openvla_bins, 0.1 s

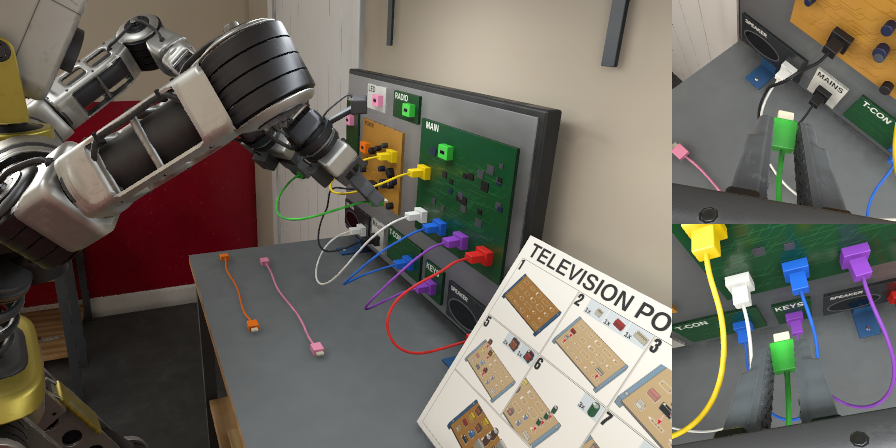R 59 -46 892, 65 59 48, 35 33 -88, 17. L -68 -106 1069, 47 41 78, 78 23 -59, 17. Base. Camera 524, 1 -94 -35

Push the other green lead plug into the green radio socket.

140 116 124 128 128 128 0 142 117 119 128 142 132 0 128 128 128
